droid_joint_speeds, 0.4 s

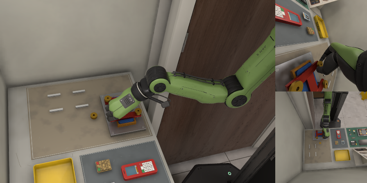R joints 17 -5 92 -64 -48, 603 -133 882, 29 -37 -88, 78 62 0, 11, tips 15 28 124, 15 62 125, 6 44 65, -10 42 57. Torso joints 773. Base. Camera 670 477 1706, -15 -65 -74, -99 10 11

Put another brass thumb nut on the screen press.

[0.14, 0.05, -0.10, -0.21, 0.59, 1.00, 0.000, 0.005, -0.001, 0.001, -0.004, 0.000, 0.000, 0.002, -0.004, 0.000, 0.002, -0.002, 0.000, 0.000, 0.000, 0.000]
